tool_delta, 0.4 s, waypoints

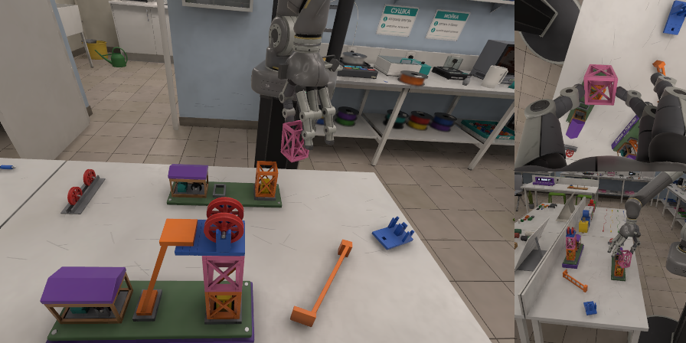R 128 283 608, 6 100 -3, 43 -5 -90, 51, tips 0 -39 176, 30 94 176, 0 36 178, -30 95 176. Camera 521, 5 59 81, 100 -8 0

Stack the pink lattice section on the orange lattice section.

R427483494492502542485t500507499i500500500m500490498r500501500
